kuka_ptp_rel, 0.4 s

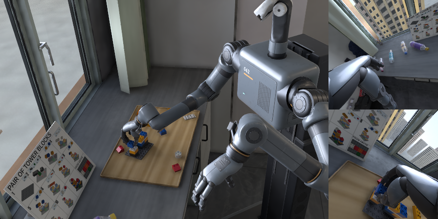R joints 5 31 -17 98 -4 -80 75, 547 -379 101, 2 1 -100, 62 -79 0, 25, tips 16 26 123, 25 68 124, 6 68 124, -13 41 59. L joints 17 62 7 131 58 -97 36, 511 326 424, 0 0 -100, -100 0 0, 96, tips 17 13 122, 29 -106 123, 6 -107 125, -18 -107 121. Torso joints 735. Base. Camera 899 954 1240, -31 -76 -58, -91 42 -7

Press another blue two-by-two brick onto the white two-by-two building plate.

R: PTP_REL {A1 -1.08, A2 -0.03, A3 0.25, A4 -0.77, A5 -0.56, A6 1.77, A7 0.70}
R: GRIP(10.3)
L: PTP_REL {A1 -0.19, A2 -0.02, A3 0.26, A4 0.20, A5 0.05, A6 -0.07, A7 0.00}
